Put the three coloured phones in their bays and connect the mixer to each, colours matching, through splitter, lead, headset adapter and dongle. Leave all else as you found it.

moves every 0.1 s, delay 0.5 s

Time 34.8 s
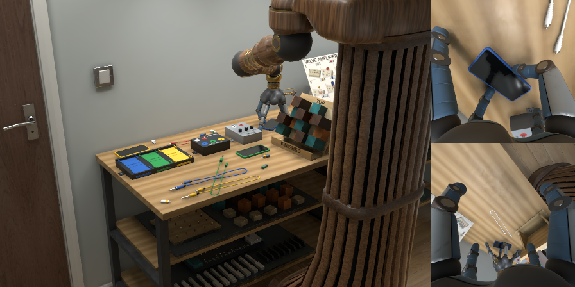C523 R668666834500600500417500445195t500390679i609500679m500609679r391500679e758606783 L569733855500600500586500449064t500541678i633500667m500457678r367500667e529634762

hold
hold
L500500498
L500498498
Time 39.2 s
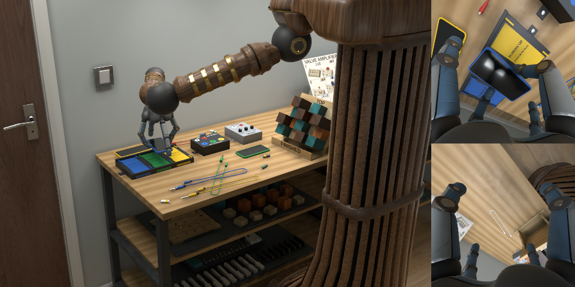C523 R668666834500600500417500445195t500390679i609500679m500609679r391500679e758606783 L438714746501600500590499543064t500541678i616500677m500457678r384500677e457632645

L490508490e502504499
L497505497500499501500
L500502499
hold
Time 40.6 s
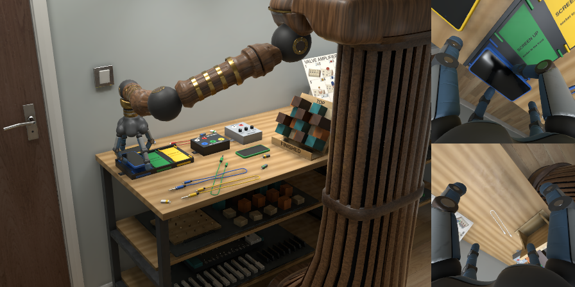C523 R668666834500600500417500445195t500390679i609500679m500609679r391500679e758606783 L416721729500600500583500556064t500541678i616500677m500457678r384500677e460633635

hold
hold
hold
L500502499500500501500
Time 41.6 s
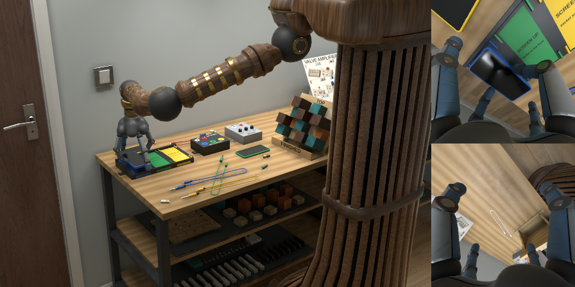C523 R668666834500600500417500445195t500390679i609500679m500609679r391500679e758606783 L417722729500600500583500556064t500541678i616500677m500457678r384500677e460633635

L500504500
L500502501
L499501501
hold
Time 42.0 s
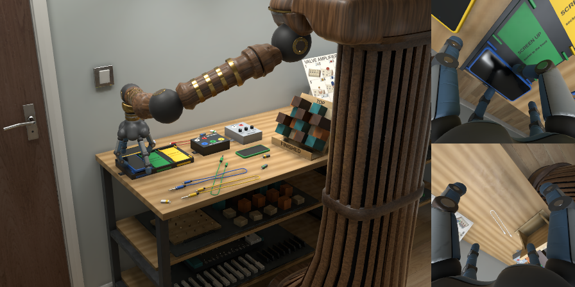C523 R668666834500600500417500445195t500390679i609500679m500609679r391500679e758606783 L417725729499600500583501555064t500541678i616500677m500457678r384500677e461635636

hold
hold
L500499499
hold
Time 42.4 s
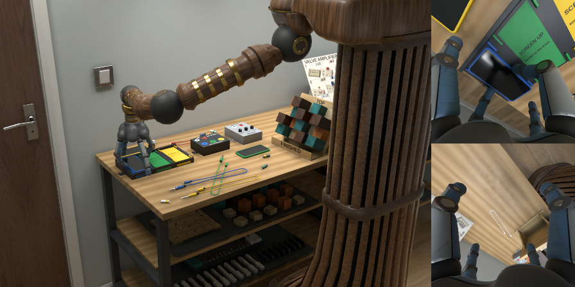C523 R668666834500600500417500445195t500390679i609500679m500609679r391500679e758606783 L416727729499600500583501555064t500541678i616500677m500457678r384500677e461636637

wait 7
Lt500493498m500512496
Lt500501500m500501500
Lm500499500
Lt500501500m500498500
Lt500501500m500498500
Lt500503500m500498500
Lt500504500m500497500
Lt500504500m500498500
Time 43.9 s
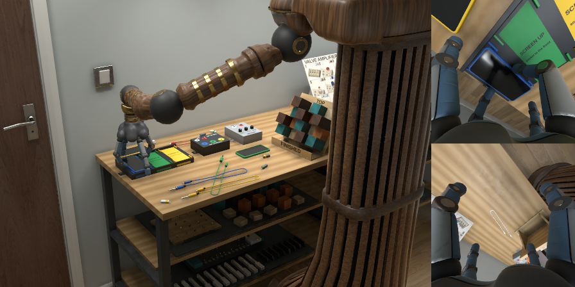C523 R668666834500600500417500445195t500390679i609500679m500609679r391500679e758606783 L416726729499600500583501555067t500543679i616500677m500456679r384500677e461636637

hold
hold
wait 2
L501498500m500501500
L501496501t500499500
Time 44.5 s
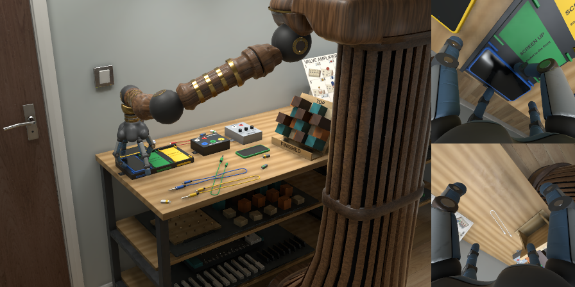C523 R668666834500600500417500445195t500390679i609500679m500609679r391500679e758606783 L416726729499600500583501555075t500547678i616500677m500453679r384500677e461636637

L502491502501503500500t500499500i510500495r490500495
L503486504502506499500t500500501i517500490m500499500r481500490
L504483510504512497500t500501500i521500487r480500488
L507483517505519495500t500501500i519500487r484500489
L509484523506525494500i513500490r489500491e493492514
L510485526508529493500i508500493r491500492e493492517
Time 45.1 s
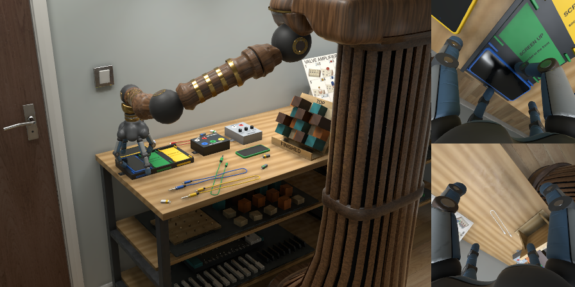C523 R668666834500600500417500445195t500390679i609500679m500609679r391500679e758606783 L416725730499600500584501555075t500547678i616500677m500453679r384500677e461636637

L511485527509530493500r494500495
L511485527510529495500r496500497
L511486526511529495500
L511486526513529495500i501500499e497501519
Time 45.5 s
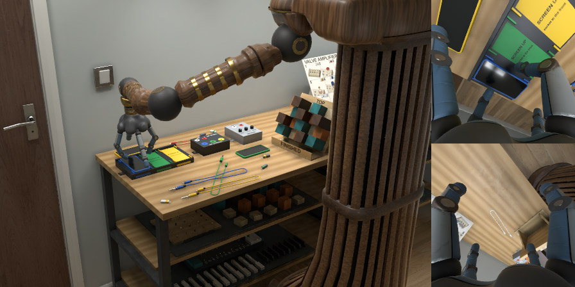C523 R668666834500600500417500445195t500390679i609500679m500609679r391500679e758606783 L419718736505600506594493534076t500548679i640500663m500452679r363500664e460634638

L511487527514528496500e498501519
L511489527515527498500e499504519
L512493528516527499500
L512496529517526499500
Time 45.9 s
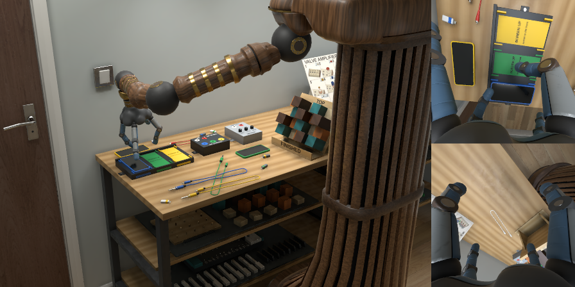C523 R668666834500600500417500445195t500390679i609500679m500609679r391500679e758606783 L424712749519597514598483487076t500548679i645500658m500452679r354500658e457632645

L512498530518525500500
L512499529519525501500
L512500529520525501500e503509526
L512500529519525500500
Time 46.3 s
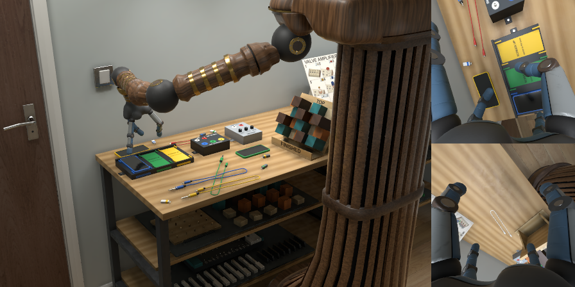C523 R668666834500600500417500445195t500390679i609500679m500609679r391500679e758606783 L429707762532592523581486443076t500548679i646500657m500452679r354500658e456632653

L511500529518524501500
L511502527518522501500
L509505520514516501500
L506508513509510501500
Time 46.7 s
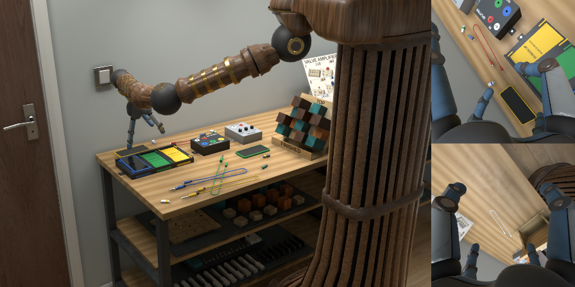C523 R668666834500600500417500445195t500390679i609500679m500609679r391500679e758606783 L435706775544584532552506415076t500548679i646500657m500452679r354500658e458638662

L503507505505505501500
L501506500502502500500
hold
L500501499
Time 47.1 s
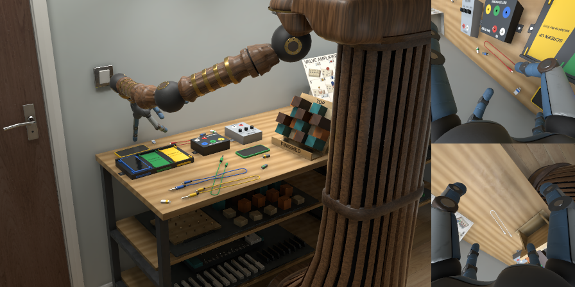C523 R668666834500600500417500445195t500390679i609500679m500609679r391500679e758606783 L441707788556574536519531407076t500548679i646500657m500452679r354500658e460641676

hold
hold
L501499499
hold
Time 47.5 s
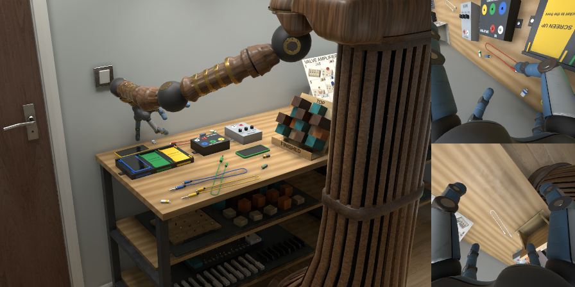C523 R668666834500600500417500445195t500390679i609500679m500609679r391500679e759606783 L442710791559572537512537408076t500548679i646500657m500452679r354500658e462642682

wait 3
L500504499
L501509499
L501510499
L500509499
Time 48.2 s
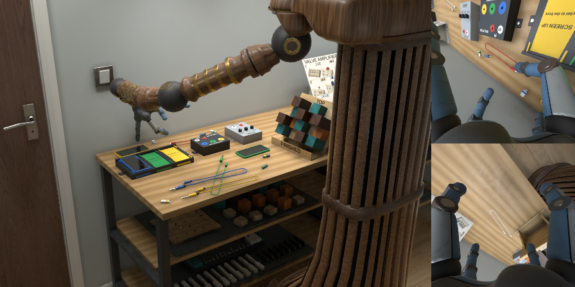C523 R668666834500600500417500445195t500390679i609500679m500609679r391500679e759606783 L442710791559572537512537408076t500548679i646500657m500452679r354500658e462642682

L500506499
L500505499
L500504499
L501504499
L502504497r499500499e500499501
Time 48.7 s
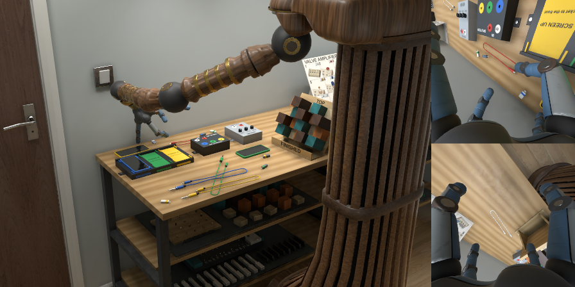C523 R668666834500600500417500445195t500390679i609500679m500609679r391500679e759606783 L442713791559572536512537408076t500548679i646500657m500452679r354500658e463644683

L503503496
L505501493
L508501491r500503500
L509501490
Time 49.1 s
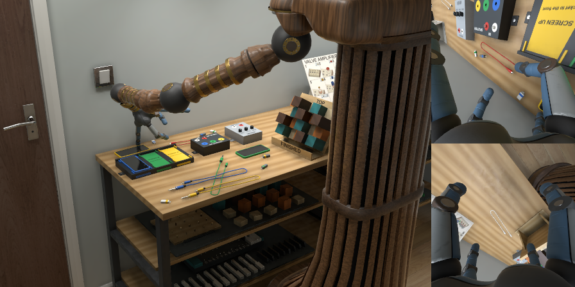C523 R668666834500600500417500445195t500390679i609500679m500609679r391500679e759606783 L442716791559572537512537408076t500548679i646500657m500452679r355500658e464644684

L509500490
L510500490r502503502
L509501490r503503502
L509501490r503503503
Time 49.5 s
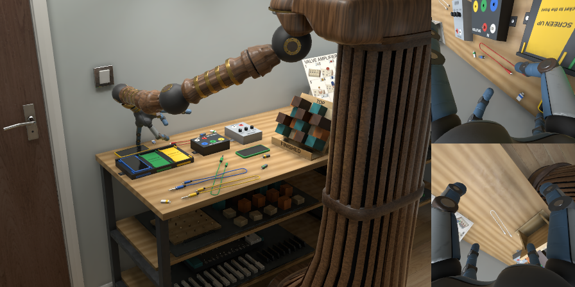C523 R668666834500600500417500445195t500390679i609500679m500609679r391500679e759606783 L443717790558573537511537408076t500548679i646500657m500452679r353498656e463645681

L508501491r504503503
L507501493r504503503
L504500494
L502498498r504503504
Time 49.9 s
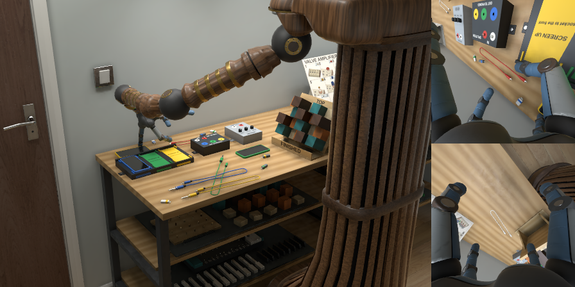C523 R668666834500600500417500445195t500390679i609500679m500609679r391500679e759606783 L446716786558573537511537408076t500548679i646500657m500452679r352499656e464648675

L500494500r505502504e497494506
L500488501e496492504
L500484500r499499500e497493501
L500482499r496498497e496493500
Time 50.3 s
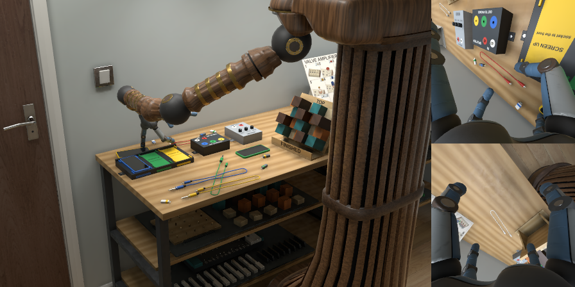C523 R668666834500600500417500445195t500390679i609500679m500609679r391500679e758606783 L449716783557573537511538408076t500548679i646500657m500452679r353500656e465650670

L500483498
L500490498
L500496499
hold
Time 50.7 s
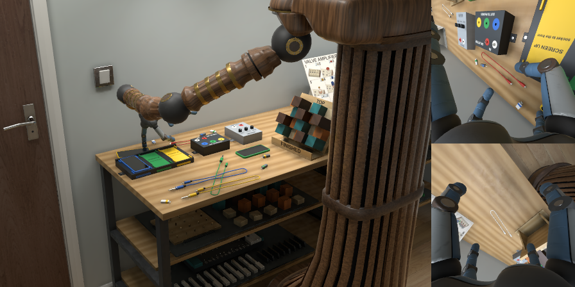C523 R668666834500600500417500445195t500390679i609500679m500609679r391500679e758606783 L449714783558572537512537408076t500548679i646500657m500452679r358502661e464648670

hold
hold
hold
hold
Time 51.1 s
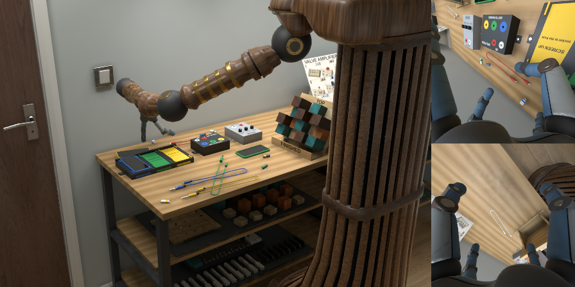C523 R668666834500600500417500445195t500390679i609500679m500609679r391500679e759606783 L449708783559572536512537408076t500548679i646500657m500452679r355500658e463646668

L500500498
hold
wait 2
L496499492497500501500
L491499484493500503500
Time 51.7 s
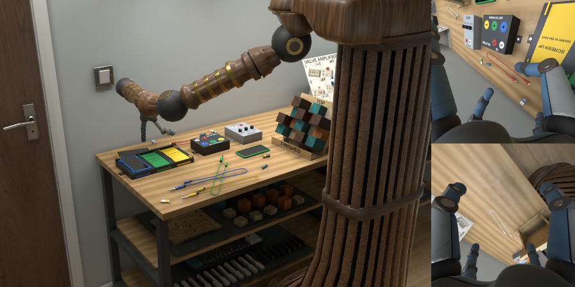C523 R668666834500600500417500445195t500390679i609500679m500609679r391500679e759606783 L449707783559572537512537408076t500548679i646500657m500452679r355500658e463646669

L484499473489501504500
L478499463485502505500e489477500
L475501458482502506500e488474502
L476504459482501506500e490477504
L481508468486501505500e493484507
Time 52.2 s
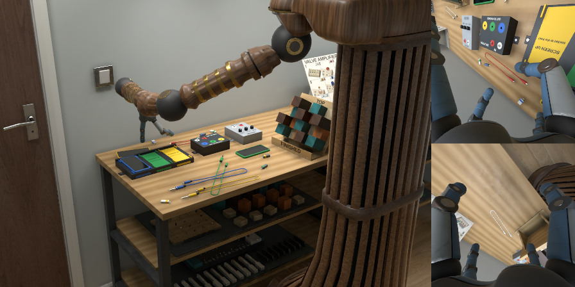C523 R668666834500600500417500445195t500390679i609500679m500609679r391500679e759606783 L448708781558574534512534407076t500548679i646500657m500452679r355500658e462646668

L487510477490501503500
L494510488494501502500
L498508495
hold
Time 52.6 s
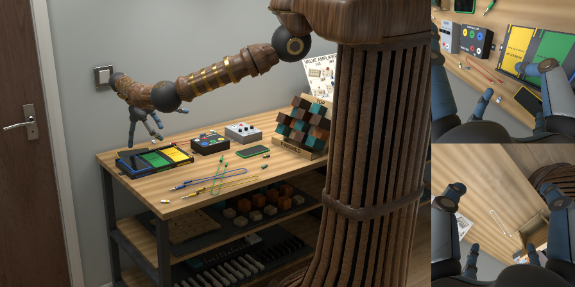C523 R668666834500600500417500445195t500390679i609500679m500609679r391500679e759606783 L438709764552584515508512401076t500548679i646500657m500452679r355500658e458637666

L500500499
hold
hold
hold
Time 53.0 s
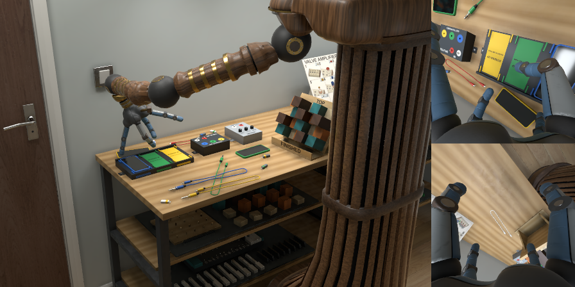C523 R668666834500600500417500445195t500390679i609500679m500609679r391500679e759606783 L432713756548587504507500400076t500548679i646500657m500452679r355500658e456633668

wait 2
L501505499
L502510500
L502511500
L501508500
L501506499
L501505499
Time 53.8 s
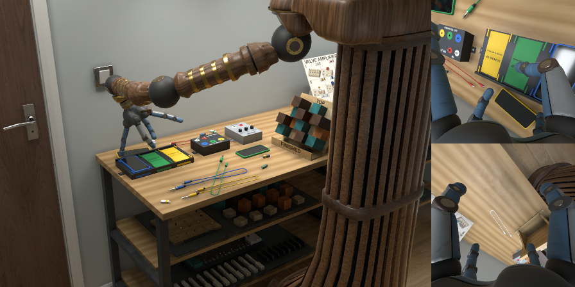C523 R668666834500600500417500445195t500390679i609500679m500609679r391500679e759606783 L432714756548588504507500400076t500548679i646500657m500452679r355500658e457634668

L500505499
L500504500
L500502501
L499501503r499499499
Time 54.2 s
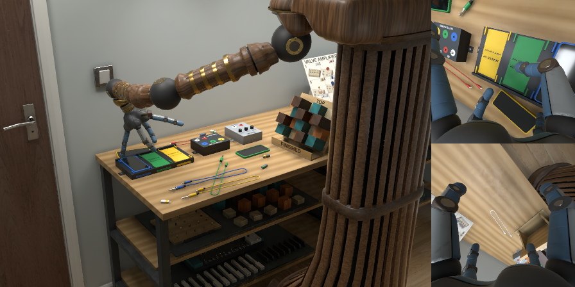C523 R668666834500600500417500445195t500390679i609500679m500609679r391500679e759606783 L433718756548587504507500400076t500548679i646500657m500452679r355500658e457636669

L497501506
L495501508
L494500509
L495500509
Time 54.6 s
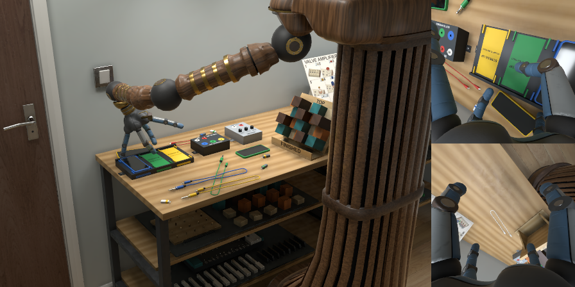C523 R668666834500600500417500445195t500390679i609500679m500609679r391500679e759606783 L432721756548588504507500400076t500548679i646500657m500452679r355501658e458637670

L496500506
L498500504500501499500r500498500
L500497500
L503493497
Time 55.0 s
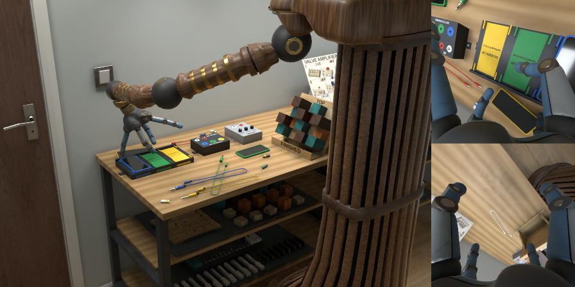C523 R668666834500600500417500445195t500390679i609500679m500609679r391500679e758606783 L431721759547588504508500400076t500548679i646500657m500452679r354501657e458636674

L502488497e497493498
L501484498r500501500
L500482498
L501483499
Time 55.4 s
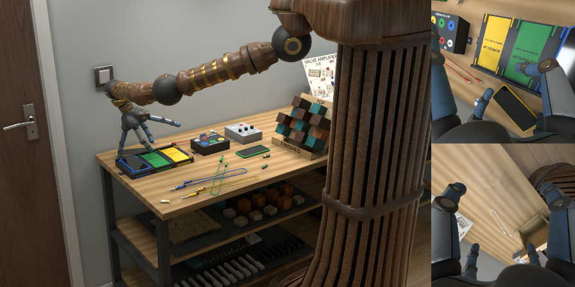C523 R668666834500600500417500445195t500390679i609500679m500609679r391500679e758606783 L429721762547588503507500400076t500548679i646500657m500452679r354501657e458635679

L501489499
hold
hold
hold
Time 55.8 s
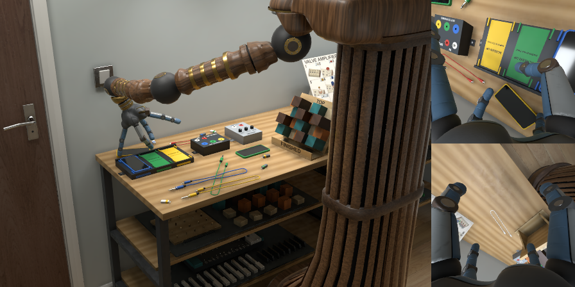C523 R668666834500600500417500445195t500390679i609500679m500609679r391500679e759606783 L429716761548588503507500400076t500548679i646500657m500452679r354499657e457633677

L495500502500499503500t500501500m500499500
L489500506499499508500
L481500511498498514500t500501500
L475502515498498519500e497487508
